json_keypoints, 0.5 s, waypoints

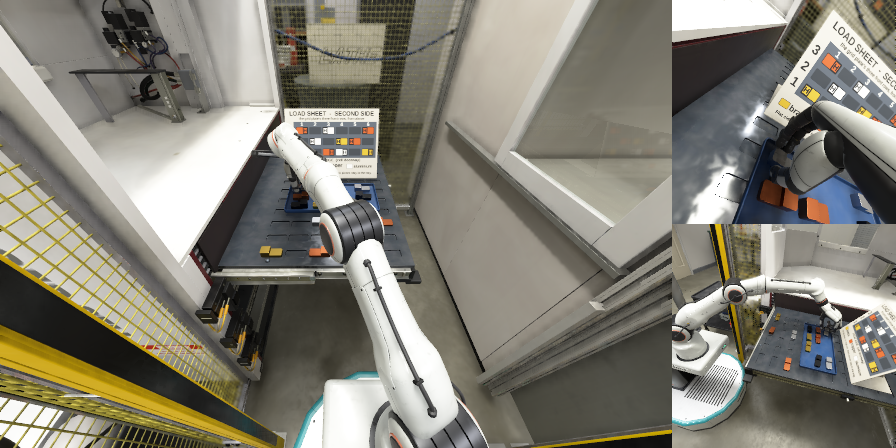R 848 320 48, 7 -1 -100, 99 -8 7, 35, tips 22 38 176, 34 94 178, 9 95 178, -14 57 94, -30 55 85. Base. Head 0 42. Camera 26 158 562, 74 0 -67, 0 -100 0
{"arm": {"points": [839.4, 321.3, 167.4, 820.3, 322.6, 45.8, 874.8, 318.2, 49.5], "thumb": [21.9, 38.5, 176.5], "index": [33.7, 94.3, 177.6], "middle": [9.1, 94.9, 177.8], "ring": [-13.9, 57.0, 93.7], "little": [-29.9, 55.1, 84.7]}, "base": [0.0, 0.0, 0.000], "head": [0.002, 0.732]}

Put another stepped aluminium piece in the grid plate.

{"arm": {"points": [839.3, 321.0, 164.4, 824.0, 322.1, 43.1, 870.8, 318.3, 46.3], "thumb": [20.9, 42.5, 176.5], "index": [33.7, 91.3, 177.6], "middle": [9.1, 89.9, 177.8], "ring": [-14.0, 57.2, 93.3], "little": [-30.2, 55.4, 83.8]}, "base": [-0.1, 0.0, 0.000]}
